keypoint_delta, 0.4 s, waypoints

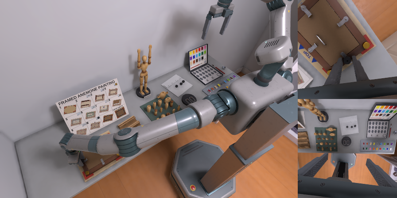R 402 532 965, 0 100 0, 89 0 46, 128. L -356 1082 409, 0 100 0, 8 0 -100, 33. Base. Camera 1132, 4 76 65, 100 -5 0

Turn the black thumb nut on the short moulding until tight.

R500500500 L501499501537501520460501478 B500500500
